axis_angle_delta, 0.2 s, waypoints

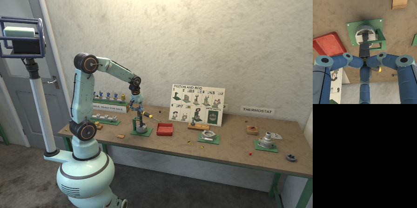R 365 -199 209, 14 -1 -99, 60 80 7, 8, tips 0 -12 132, 11 5 132, -10 5 132. Base. Camera -882 -703 996, 84 25 -49, 27 -96 -3

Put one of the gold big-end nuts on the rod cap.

position: 0.0 -0.1 0.0; rotation: 0.14 0.00 -0.99 25.8; gripper: 0.0; thumb: 0.0 0.4 -0.2; index: -0.6 -0.4 -0.4; middle: 0.6 -0.3 -0.4
base: 0.0 0.0 0.0
